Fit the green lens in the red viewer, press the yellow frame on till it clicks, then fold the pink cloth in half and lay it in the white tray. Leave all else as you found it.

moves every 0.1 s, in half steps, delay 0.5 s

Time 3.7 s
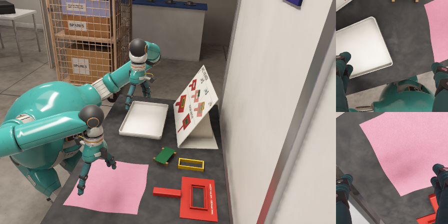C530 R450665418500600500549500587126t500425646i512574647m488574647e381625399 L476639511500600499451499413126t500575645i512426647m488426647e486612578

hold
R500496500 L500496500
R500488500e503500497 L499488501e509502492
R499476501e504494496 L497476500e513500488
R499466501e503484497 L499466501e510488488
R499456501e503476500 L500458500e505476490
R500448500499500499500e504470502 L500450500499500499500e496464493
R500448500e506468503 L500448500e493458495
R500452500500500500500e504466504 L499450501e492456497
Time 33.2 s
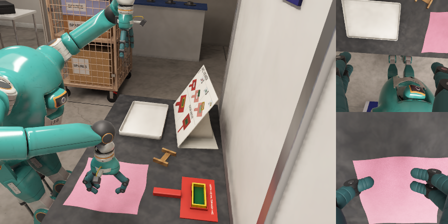C530 R460673410500600500400500509055t500464633i512536634m488535635e395602374 L460589530500600500491500400126t500575645i512426647m488426647e437566592

Rt500499501i500501501m500501501
Rt500491508i500509507m500509507
Rt500479512i500522512m500522512
Rt500469511i500530511m500530511
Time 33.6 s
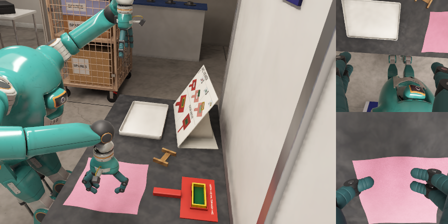C530 R459673410500600500400500509055t500464633i512536634m488535635e395602374 L460589530501600499491500400126t500575645i512426647m488426647e437566592

Rt500474506i500527506m500527506
Ri500514502m500514502
Rt500491499i500508499m500508499
hold
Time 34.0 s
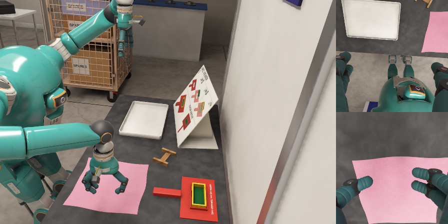C530 R459672410500600500400500509065t500459638i512541639m488541639e395602374 L460589530501600499491500400126t500575645i512426647m488426647e437566592

hold
hold
R487484509t500508500i500492500m500492500 L499518484500490500500t500492500i500508500m500508500e494490497
R472468520t500512500i500487500m500488500 L498540466500476500500t500488500i500512500m500512500e490482493
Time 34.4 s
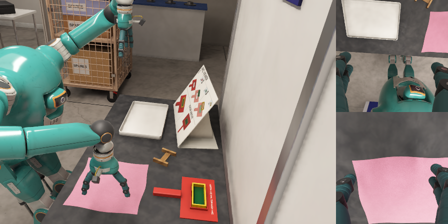C530 R459672410500600500400500509125t500429647i512571647m488571647e395602374 L460589530501600499491500400126t500575645i512426647m488426647e437566592

R469464523t500511500i500488500m500488500 L496562449500464500500t500489500i500511500m500511500e496484481
R474470519t500509500i500489500m500489500 L497578435500454500500t500491500i500511500m500511500e510496469
R487484509t500507500i500488500m500489500 L499588428500448500500t500493500i500511500m500511500e519506458
Rt500506500i500488500m500488500 L499594422500446500500t500494500i500511500m500511500
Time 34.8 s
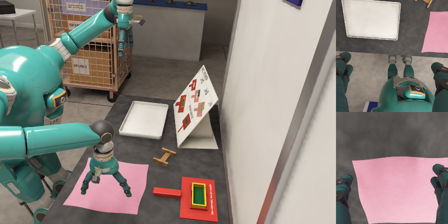C530 R459672410500600500400500510126t500425646i512573646m488573646e395602374 L460589530501600499492499400126t500575645i512426647m488426647e437566592

Rt500506500i500489500m500489500 L497592421500446500500t500494500i500511500m500511500
R500498500t500507499i500489500m500489500 L496588422499446499500t500494500i500511500m500511500
Rt500507499i500495500m500495500 L496592425499444499500t500493500i500510500m500510500
Rt500508500i500495500m500495500 L497594423500444500500t500492500i500504500m500504500
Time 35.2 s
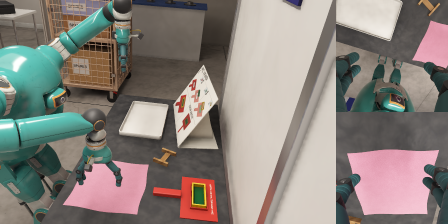C530 R453665414501600500400501509102t500439646i512558647m488558647e392599373 L459603518501600500521500402103t500561646i512441647m488441647e437563588

Rt500509500i500497500m500496500 L497592423499446501500t500491500i500504500m500504500
Rt500499500i500498500m500498500 L499594422499444499500t500491500
Rt500503500i500494500m500495500 L497592423499444499500t500495499i500507499m500507499
Rt500503500i500499500m500499500 L497590423499446499500t500501500i500501500m500501500
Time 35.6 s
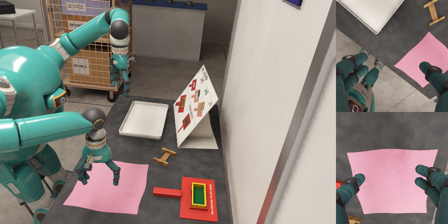C530 R453665414500600500400500509080t500447646i512544647m488545647e391598373 L459623501501600501558500419083t500554646i512454647m488454647e442567575

L497586426500448500500t500497500i500503500m500503500
Rt500501500i500501500m500500499 L497578435500454500500t500498500i500498500m500498500
Rt500502500i500501500m500501500 L498560450499466499500
L498540466499476499500
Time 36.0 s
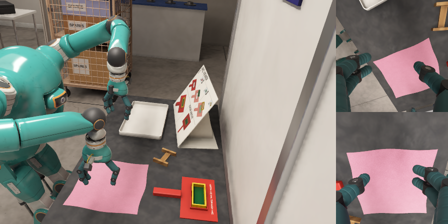C530 R453665414500600500400500509071t500453646i512541647m488542647e391599373 L459644484500600501586500449068t500544646i512459647m488459647e447573559

L501520483499488499500
hold
hold
hold
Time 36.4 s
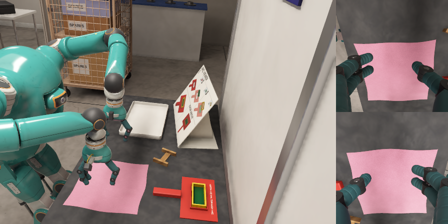C530 R453665414500600500400500509066t500456646i512540647m488540646e391599373 L458662469499600501598501483064t500542646i512461647m488461647e447583541

hold
R500518500 L503518500
R501540499 L507540499
R501564499501502501500 L510562499
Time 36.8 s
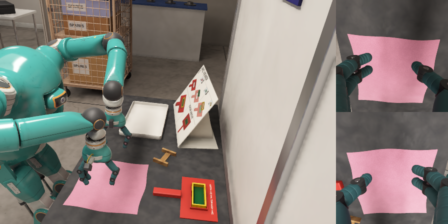C530 R453665414500600500400500509066t500458646i512540647m488541647e391599373 L458665466500600500600500490064t500541646i512460646m488460646e446586536

R502574496 L513572499
R500574497 L510572499499502501500
R501562499 L508562500
R500548500 L503546500
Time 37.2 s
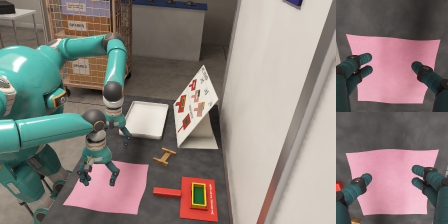C530 R453668414500600500400500509066t500458646i512540647m488541647e392599373 L458668466500600500600500490064t500541646i512460646m488460646e447587536

R500532500 L500532500
R500524500 L500524500
R500518500 L500520500
R499510499 L500510500
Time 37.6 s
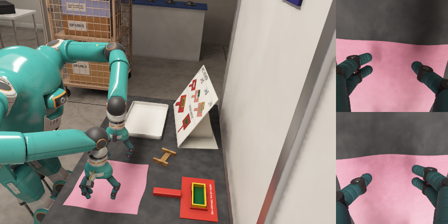C530 R453683414499600500401499510066t500458646i512540647m488541647e394605373 L461683465499600500599501489064t500541646i512460646m488460646e448596534

R500504500
hold
hold
L500504500
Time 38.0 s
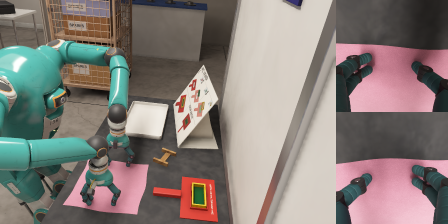C530 R454690414500600500401500510066t500458646i512540647m488541647e395608374 L461690465499600500599501489064t500541646i512460646m488460646e448601533

Rm500499500 L500508500
Lt500501500
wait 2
R497504500t500505500i500495500m500495500 L497506500500500500500t500495500i500505500m500505500
R494504500 L494504500
R493504501t500505500i500495500m500495500 L493504501m500505500
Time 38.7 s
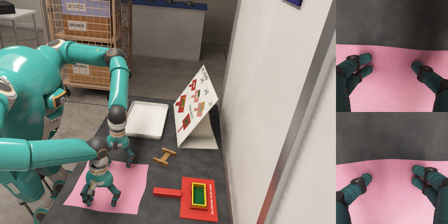C530 R453690414499600500401499510066t500458646i512540646m488541647e396609374 L461690465500600500599500489065t500541645i512460646m488460646e448602533

R493504501t500505500i500495501m500495500 L493504501t500495500i500505500m500505500
R493504501t500505500i500495501m500495500 L493504501t500495500i500505500m500505500
R493504501t500505499i500495500m500495500 L493504501t500495500i500505500m500505500
R493504501t500505500i500495500m500495500 L493504501t500495500i500505500m500505500
R493504501t500505500i500495500m500495500 L493504501t500495500i500504500m500505500
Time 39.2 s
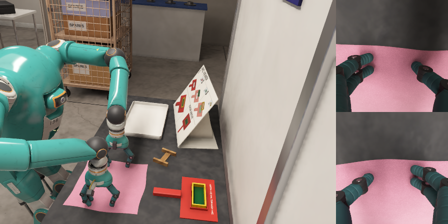C530 R453690414499600500401499510059t500461646i512537646m488538647e395609374 L460690465500600500599500489061t500540645i512463646m488463646e448602533

R493504501t500505500m500495500 L492504500t500495500i500504500m500505500
R493504501t500505500i500496500m500495500 L490506501t500495500i500504500m500505500
R493504501t500506499i500496500m500495500 L490506501t500495499i500504500m500505500
R493504501t500505500i500496501m500495500 L490506501t500499499i500504500m500505500
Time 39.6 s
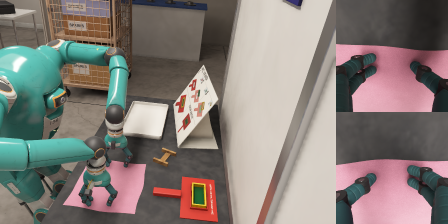C530 R451690414499600500401499510049t500466645i512532646m488533646e394608373 L459690466500600499599500489054t500539646i512467646m488467646e448601533

R493504501t500505500i500496501m500495500 L490506501i500504500m500505500
R493504501t500505500i500496500m500496500 L491504502t500501500i500504500m500504500
R493504501t500505500i500496500m500496500 L493504501i500503501m500504501
R493504501t500505500i500496501m500496501 L493504501i500503501m500504501
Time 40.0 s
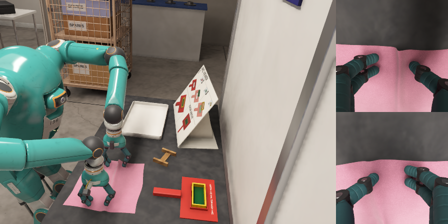C530 R450690414500600500401500510040t500470646i512527646m488528646e393608373 L458690466501600499599499489048t500537646i512472646m488472646e448601533

R492504500t500505500m500496501 L490504501i500503501m500504501
R490504501t500506499i500496500m500495500 L493504501i500504500m500504500
R493504501t500506500i500496500m500495500 L493504501i500504500m500504500
R493504501t500505500i500496500m500495500 L493504501i500504500m500504500
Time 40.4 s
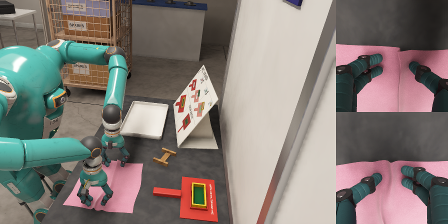C530 R449690414500600500401500510030t500476646i512522646m488523646e392607373 L456690466500600499599500489042t500537645i512477646m488478646e448600533

R491504502t500505500 L491506502m500504500
R490506501t500506500i500496501m500495500 L491506502t500499500i500503500m500504500
Rt500507499i500496500m500495500 L493508501t500499500i500503501m500504501
R493508501t500507499i500496500m500495500 Lt500499500i500503501m500504501
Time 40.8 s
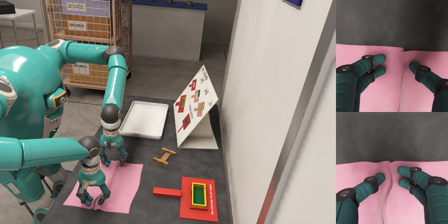C530 R447690414500600500401500510019t500481645i512516646m488517646e391607372 L455690466500600499599500489037t500537645i512483646m488483646e448600533

R494510500t500502499i500495500m500495500 L499510501t500499500i500503501
Ri500495500m500495500 Li500504500m500504500
R497512500i500495500m500495500 Li500504500m500499500
Rt500502499i500495500m500494500 Li500504500m500499500
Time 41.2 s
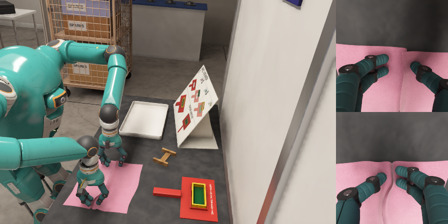C530 R446690415501600500401501510013t500483647i512513647m488513647e391607372 L453690466501600499599499489035t500539645i512487646m488488646e448599533

Ri500499500m500497500 Li500499500m500501500
Rt500512496i500493497m500493497 Lt500489499i500506498m500507498
Rt500520491i500487494m500487493 Lt500479496i500513494m500514494
Rt500526487i500482491m500481490 Lt500473493i500518492m500518491
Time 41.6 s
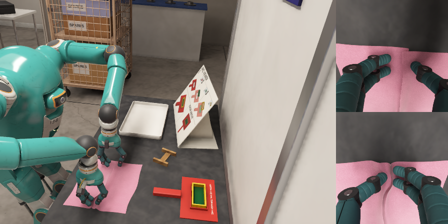C530 R446690415501600500401501510008t500483646i512509647m488508647e390606372 L453690466500600499599500489032t500540645i512491646m488491646e448599533

Lt500474493i500515493m500515493
Rt500520489 Lt500482495i500511496m500511496
Lt500489497i500509498m500509498
R500508500 Lt500491498i500509498m500509498
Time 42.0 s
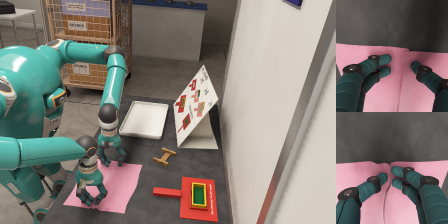C530 R445690415500600500401500510001t500488645i512505646m488506647e390607372 L453690466501600499599499489028t500538645i512493646m488493646e448599533

Lt500490497i500509497m500509497
R500502500 L503500500t500489496
R501494499 L503492500t500488496
R501488499e497486500 L501486501t500488495
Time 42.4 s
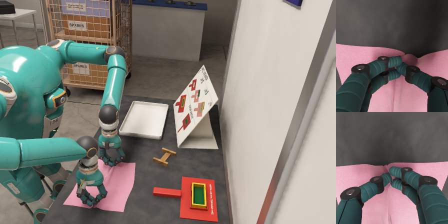C530 R445691415500600500401500510000t500490644i512504645m488505646e390607372 L453691466500600499599500489000t500515640i512507640m488508640e448600533

R500480500 L501480501
R499474499 L500476500
R499474499 L500474500t500489495
R501468499 L500468500
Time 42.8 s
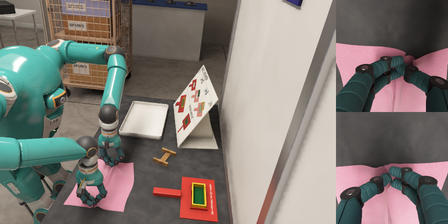C530 R445691415500600500401500510000t500490644i512503645m488504646e390607372 L453691466500600499599500489000t500514641i512510641m488510641e448599533

R501466501 L500466500t500510504i500490505m500490505
R500476500 L500476500t500504504
Lt500503504i500487505m500487505
R500500500
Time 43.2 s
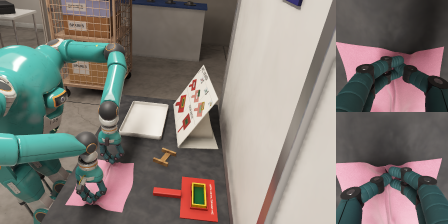C530 R445686414500600500401500511000t500491644i512503645m488503645e390604372 L453686466500600500599500489000t500512641i512510641m488510642e448597534

Lt500497501
Lt500495500
Lt500495500i500499500m500499500
Lt500495500i500497500m500497500
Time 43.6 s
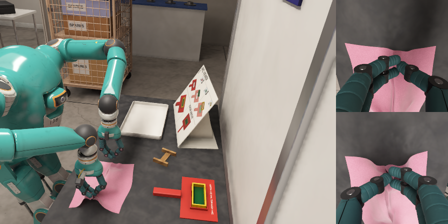C530 R446680415500600500401500510000t500491644i512503645m488503645e388601372 L453680466500600500599500489000t500517644i512503645m488503645e448593535

L513504499500500497500t500503500i500489500m500489500
L531508498500500492500
L551512496499500487500
L567514493499500484500m500496500
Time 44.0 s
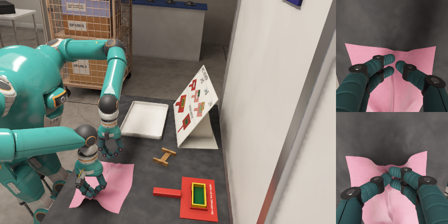C530 R446680415500600500401500510000t500491644i512503645m488503645e388601372 L453680466500600500599500489000t500513646i512497647m488497647e448593535

L568518494499500484500
L561520495498500486500
L540524496499500490500
L517530498
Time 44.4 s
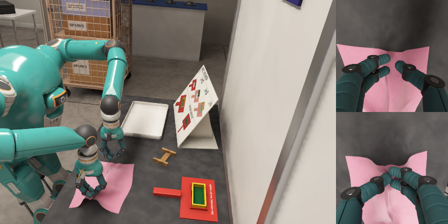C530 R446680415500600500401500510000t500491644i512503645m488503645e388601372 L458681466504600500599496489009t500514646i512488647m488488647e448593535

L504528499499500499500
L501522501
L506514497499502499500
L517508489500508500500
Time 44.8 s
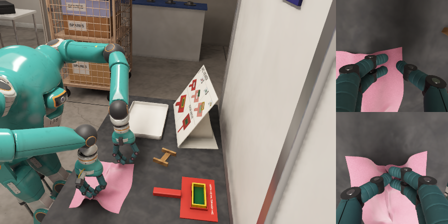C530 R446680415500600500401500510000t500491644i512503645m488503645e388601372 L472685465514599499598486490013t500515646i512486647m488486647e447597533

L526508484500510500500
L529508481499512499500
L531508480499512499500
L531510480499512499500i500503500
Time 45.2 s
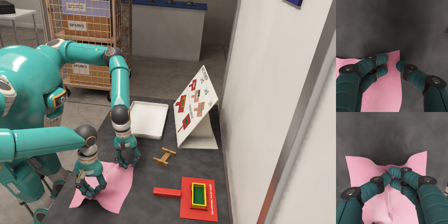C530 R446680415500600500401500510000t500491644i512503645m488503645e388601372 L473690465515599498598485489013t500515646i512486646m488486647e447601531

L531510480499512499500i500504500
L529510478499512499500
L531510477499512499500i500506500
L531510477497512497500
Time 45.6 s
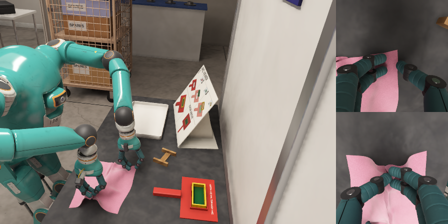C530 R445680415500600500401500510000t500491644i512503645m488503645e388601372 L477690462515599497597485482014t500515646i512483647m488485647e447604529

L529510476497510497500i500507500
L528510477499510499500i500507499
L520506484499508499500i500507499
L510498490i500506499
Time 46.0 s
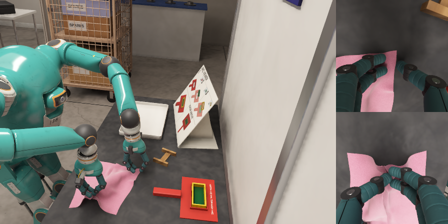C530 R445680415500600500401500510000t500491644i512503645m488503645e388602372 L482690458514599497595486474015t500515646i512482647m488485647e444609525

L504494496i500502500
Li500497501
hold
hold
